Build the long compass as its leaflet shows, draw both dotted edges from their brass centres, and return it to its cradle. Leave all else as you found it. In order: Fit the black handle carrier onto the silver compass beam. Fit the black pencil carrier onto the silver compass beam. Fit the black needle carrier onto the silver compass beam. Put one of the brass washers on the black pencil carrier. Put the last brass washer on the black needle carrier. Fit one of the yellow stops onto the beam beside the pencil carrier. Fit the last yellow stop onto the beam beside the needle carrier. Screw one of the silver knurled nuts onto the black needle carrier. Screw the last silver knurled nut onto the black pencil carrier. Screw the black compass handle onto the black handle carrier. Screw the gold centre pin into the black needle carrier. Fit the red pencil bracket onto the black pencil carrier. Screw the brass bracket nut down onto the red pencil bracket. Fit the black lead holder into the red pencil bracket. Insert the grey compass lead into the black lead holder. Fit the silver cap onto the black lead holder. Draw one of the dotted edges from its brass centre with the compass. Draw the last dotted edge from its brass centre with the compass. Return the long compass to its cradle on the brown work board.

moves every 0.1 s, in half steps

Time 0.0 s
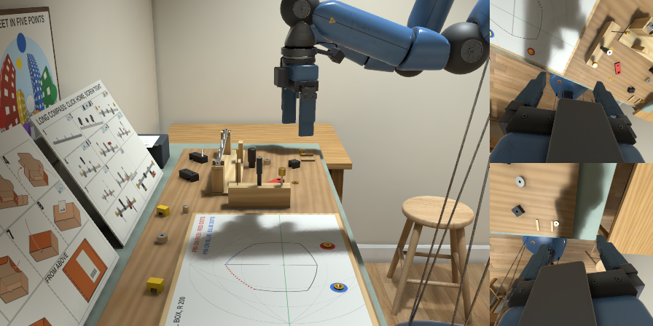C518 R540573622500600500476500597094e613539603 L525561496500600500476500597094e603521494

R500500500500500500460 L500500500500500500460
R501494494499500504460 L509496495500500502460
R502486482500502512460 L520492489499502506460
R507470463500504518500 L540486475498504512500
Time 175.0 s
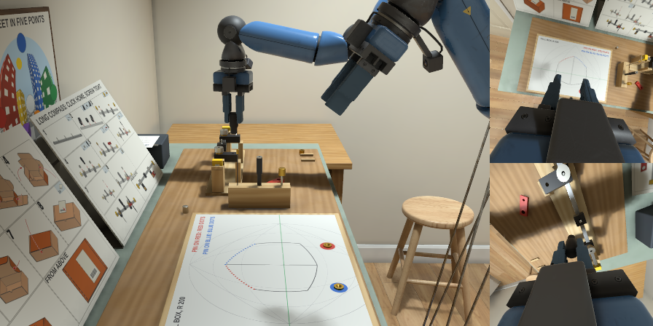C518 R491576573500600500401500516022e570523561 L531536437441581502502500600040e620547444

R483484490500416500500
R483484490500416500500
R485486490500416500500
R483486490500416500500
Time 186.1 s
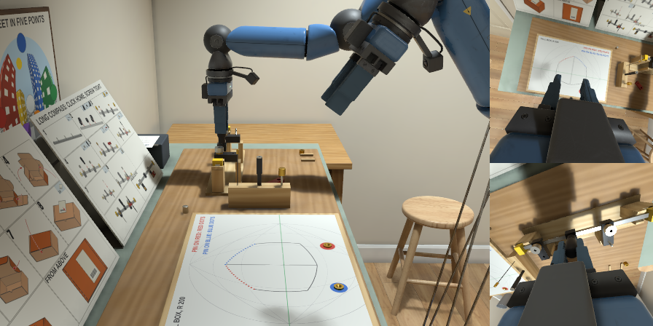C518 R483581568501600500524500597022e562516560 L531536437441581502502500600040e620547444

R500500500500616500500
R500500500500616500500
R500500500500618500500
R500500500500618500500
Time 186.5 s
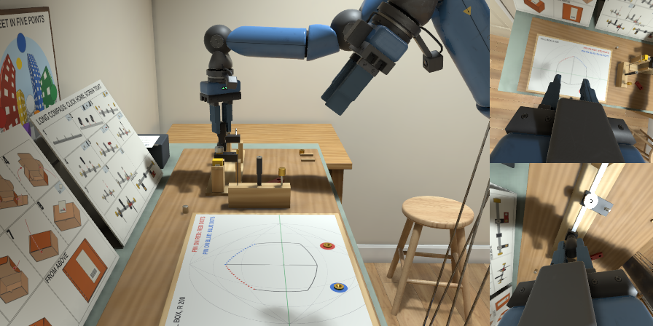C518 R483581568501600499590500543022e562516560 L531536437441581502502500600040e620547444

R500500500500616500500
R500500500500616500500
R502500500502616500500
R502500500502616500500
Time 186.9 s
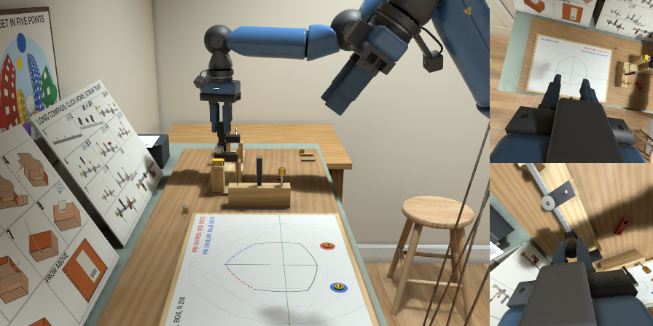C518 R483581568500600500590500457022e563517560 L531536437441581502502500600040e620547444

R502500500500616500500
R500500502500616500500
R500500500500610500500
R500500500500568500500
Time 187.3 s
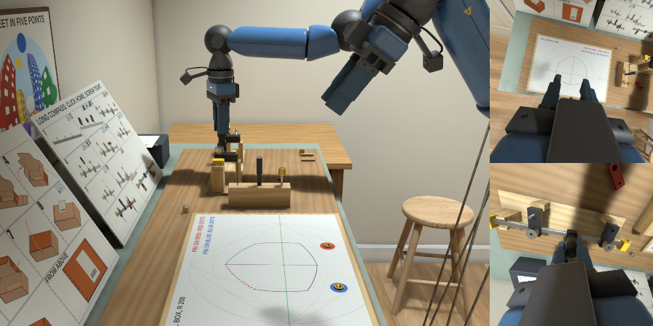C518 R483581568500600500526500403022e563517560 L531536437441581502502500600040e620547444

R500500500500524500500
hold
hold
R502500500500500500510
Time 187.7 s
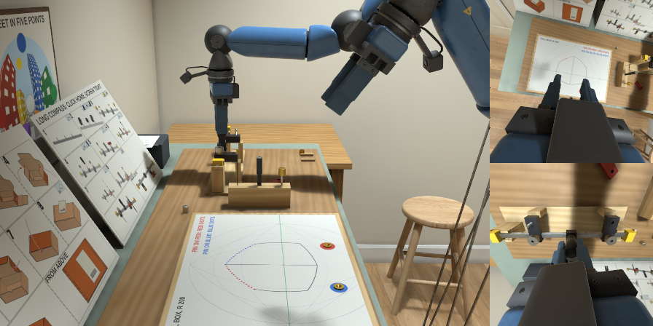C518 R483581568500600500515500401022e563517560 L531536437441581502502500600040e620547444

R502500500500500500507
hold
hold
R500498500500490500500
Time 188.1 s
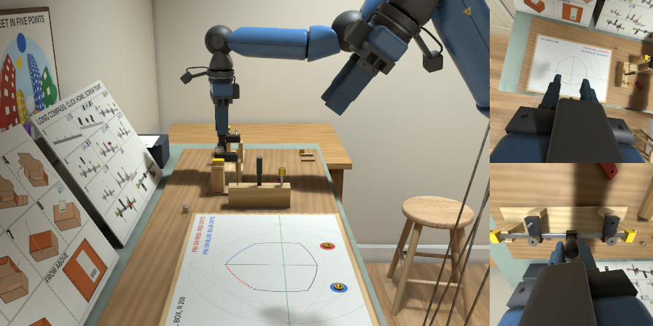C518 R483581568500600500516500401029e563517560 L531536437441581502502500600040e620547444

R500498500500450500500
R500498500500408500500
R500500500500388500500
R500500500500384500500
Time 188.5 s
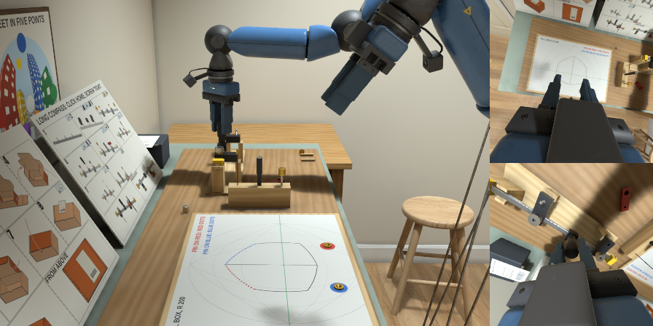C518 R483581568500600500575500434029e563517560 L531536437441581502502500600040e620547444

R500498500500384500500
R500498500500382500500
R500500500500382500500
R500500500500384500500
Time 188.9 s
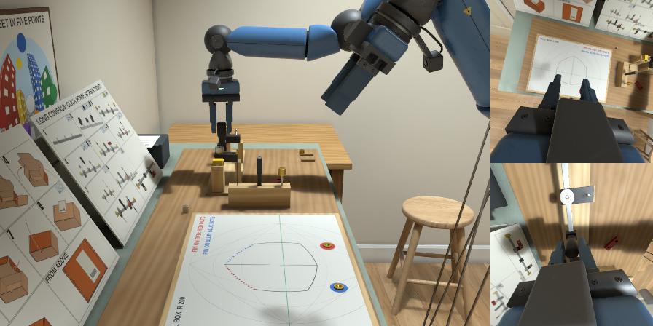C518 R483581568500600500598500517029e563517560 L531536437441581502502500600040e620547444

R500500500500384500500
R500500500500384500500
R502500500500384500500
R502498500500384500500
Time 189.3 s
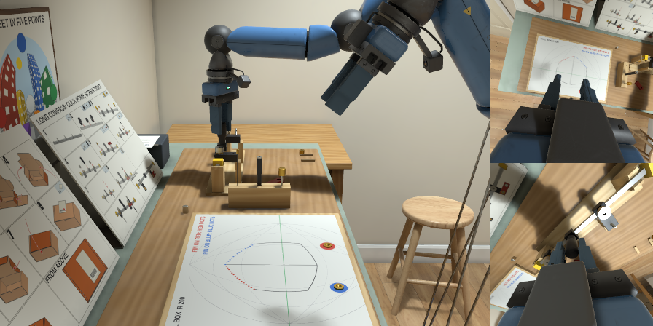C518 R483581568500600500549500587029e563517560 L531536437441581502502500600040e620547444

R502498500500384500500
R500498500500382500500
R500500500500382500500
R500500500500384500500
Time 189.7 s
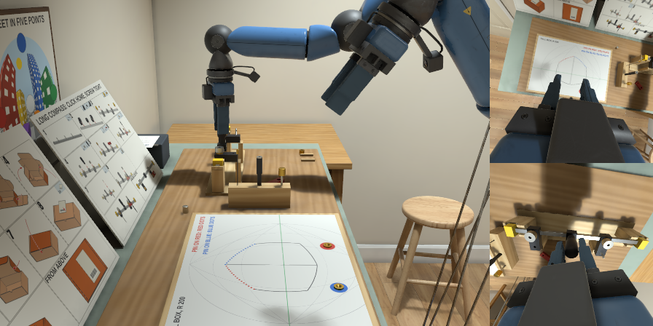C518 R483581568500600500463500593029e563517560 L531536437441581502502500600040e620547444

R500500500500384500500
R500500500500384500500
R500498500502384500500
R500498500502384500500
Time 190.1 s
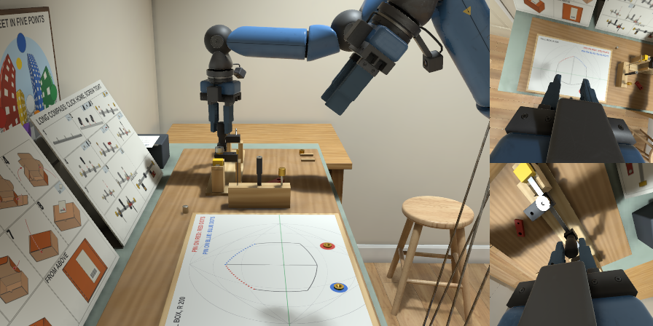C518 R483581568500600500405500530029e563517560 L531536437441581502502500600040e620547444

R502500500500384500500
R500500500500384500500
R500500500500384500500
R500498500500382500500
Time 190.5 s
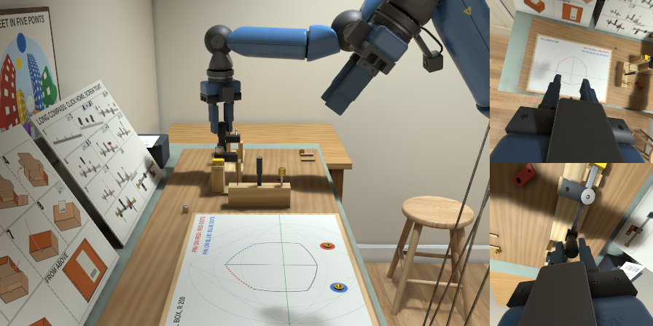C518 R483581568500600500416500445029e563517560 L531536437441581502502500600040e620547444

R500500500500384500500
R500500500500392500471
R500498500500432500500
hold
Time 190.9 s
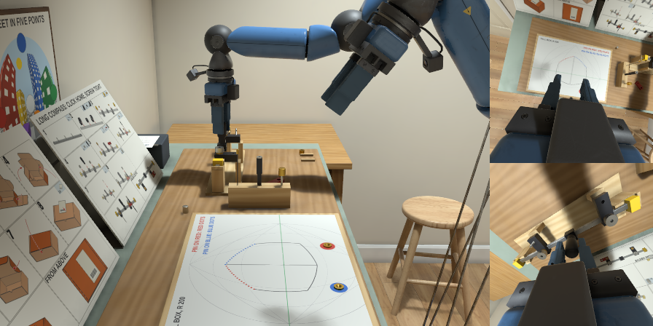C518 R483581568500600500465500406027e563517560 L531536437441581502502500600040e620547444

hold
R502500500500500500500
hold
R502500500500508500500
R502500500500550500500
